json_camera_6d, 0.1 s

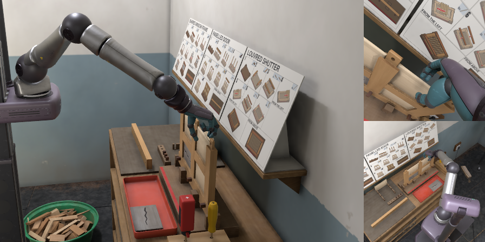R 74 52 1496, 12 92 38, 95 -22 23, 36, tips 15 21 124, 23 72 125, 6 72 125, -10 40 66, -21 40 59. Camera 1653, 3 -94 -35
{"arm": {"position": [0.074, 0.052, 1.496], "rotation": [-0.295, -0.330, 0.896, 0.948, -0.216, 0.233], "gripper": 0.036, "thumb": [0.015, 0.021, 0.124], "index": [0.023, 0.072, 0.125], "middle": [0.006, 0.072, 0.125], "ring": [-0.010, 0.040, 0.066], "little": [-0.021, 0.040, 0.059]}}

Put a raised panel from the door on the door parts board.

{"arm": {"position": [0.067, 0.006, 1.503], "rotation": [-0.287, -0.337, 0.897, 0.950, -0.219, 0.222], "gripper": 0.036, "thumb": [0.015, 0.021, 0.124], "index": [0.023, 0.072, 0.125], "middle": [0.006, 0.073, 0.125], "ring": [-0.010, 0.039, 0.066], "little": [-0.021, 0.040, 0.059]}}
